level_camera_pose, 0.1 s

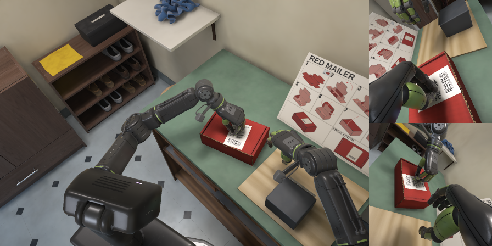R 170 851 480, -1 97 24, -42 -22 88, 52, tips 15 13 124, 21 80 125, 4 80 125, -13 80 122, -27 83 109. L 38 934 635, 2 100 -1, -91 2 40, 0, tips 13 -42 122, 21 -50 125, 3 -50 126, -13 -51 121, -28 -53 109. Base. Camera 1025, -14 79 60, 99 17 0
R543713370499597524458478588052t500500500i500500500m500500500r500500500l500500500 L509734409502600499409502540000t500500500i500500500m500500500r500500500l500500500 B500500500

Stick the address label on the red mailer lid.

Ri500499500r500499500l500499500 L510734409502600499409502540000t500499499i500502499m500501499
